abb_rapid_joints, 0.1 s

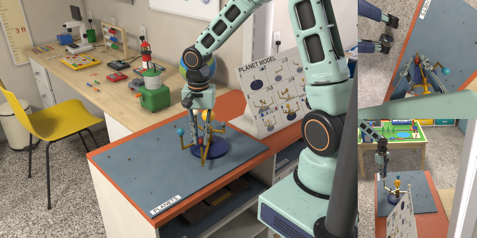R joints 13 19 25 120 -12 43 -111, 429 63 152, 0 0 -100, 77 64 0, 19. Torso joints 321. Camera -286 645 747, 71 -50 -49, -60 -79 -7
MoveAbsJ [13.1,19.3,25.2,120.0,-11.8,42.9,-110.6], vmax, fine, tool0;
g_MoveTo 19.0;
Set_torso [320.9];

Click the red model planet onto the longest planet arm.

MoveAbsJ [11.9,19.6,24.6,120.5,-13.4,41.9,-108.7], vmax, fine, tool0;
g_MoveTo 9.7;
